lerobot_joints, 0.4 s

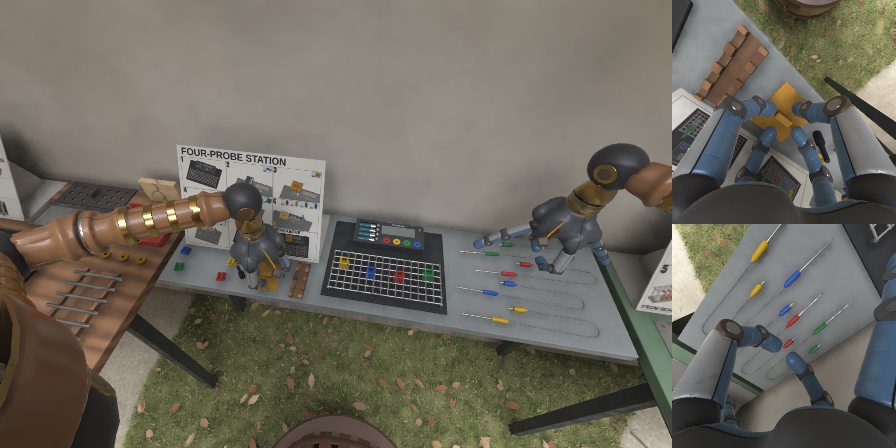R joints 70 86 -98 110 84 -84 40, 613 -407 134, 0 0 -100, 100 1 0, 15, tips 0 -18 163, 146 0 158, 0 18 163, -146 0 158. L joints 69 72 -108 125 65 -87 59, 514 282 25, 0 0 -100, -100 1 0, 39, tips 0 29 179, 29 0 179, 0 -29 178, -29 0 179. Torso joints 385. Base. Camera 112 12 765, 63 11 -77, 17 -99 0
{"right_j1.pos": 69.8, "right_j2.pos": 86.3, "right_j3.pos": -98.0, "right_j4.pos": 110.3, "right_j5.pos": 83.6, "right_j6.pos": -83.7, "right_j7.pos": 40.4, "right_grip.pos": 8, "right_thumb_x.pos": 0.0, "right_thumb_y.pos": -17.6, "right_thumb_z.pos": 162.8, "right_index_x.pos": 145.6, "right_index_y.pos": 0.0, "right_index_z.pos": 157.6, "right_middle_x.pos": 0.0, "right_middle_y.pos": 17.5, "right_middle_z.pos": 162.5, "right_ring_x.pos": -145.6, "right_ring_y.pos": 0.0, "right_ring_z.pos": 157.6, "left_j1.pos": 68.5, "left_j2.pos": 71.7, "left_j3.pos": -107.6, "left_j4.pos": 124.7, "left_j5.pos": 64.9, "left_j6.pos": -86.8, "left_j7.pos": 59.4, "left_grip.pos": 20, "left_thumb_x.pos": 0.0, "left_thumb_y.pos": 29.3, "left_thumb_z.pos": 179.0, "left_index_x.pos": 29.3, "left_index_y.pos": 0.1, "left_index_z.pos": 179.2, "left_middle_x.pos": 0.0, "left_middle_y.pos": -29.1, "left_middle_z.pos": 178.3, "left_ring_x.pos": -29.2, "left_ring_y.pos": -0.3, "left_ring_z.pos": 178.9, "t1.pos": 385.2, "forward.pos": 0.0, "left.pos": 0.0, "turn_left.pos": 0.0}

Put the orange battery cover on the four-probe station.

{"right_j1.pos": 69.8, "right_j2.pos": 86.3, "right_j3.pos": -98.0, "right_j4.pos": 110.3, "right_j5.pos": 83.6, "right_j6.pos": -83.7, "right_j7.pos": 40.4, "right_grip.pos": 8, "right_thumb_x.pos": 0.0, "right_thumb_y.pos": -17.5, "right_thumb_z.pos": 162.8, "right_index_x.pos": 146.3, "right_index_y.pos": 0.0, "right_index_z.pos": 157.5, "right_middle_x.pos": 0.0, "right_middle_y.pos": 18.1, "right_middle_z.pos": 162.7, "right_ring_x.pos": -146.3, "right_ring_y.pos": 0.0, "right_ring_z.pos": 157.5, "left_j1.pos": 68.5, "left_j2.pos": 71.6, "left_j3.pos": -108.1, "left_j4.pos": 124.4, "left_j5.pos": 64.6, "left_j6.pos": -86.2, "left_j7.pos": 59.3, "left_grip.pos": 18, "left_thumb_x.pos": 0.0, "left_thumb_y.pos": 26.1, "left_thumb_z.pos": 178.8, "left_index_x.pos": 25.8, "left_index_y.pos": 0.0, "left_index_z.pos": 178.8, "left_middle_x.pos": 0.0, "left_middle_y.pos": -27.0, "left_middle_z.pos": 178.3, "left_ring_x.pos": -26.1, "left_ring_y.pos": -0.4, "left_ring_z.pos": 178.8, "t1.pos": 385.5, "forward.pos": -0.1, "left.pos": 0.1, "turn_left.pos": 0.0}
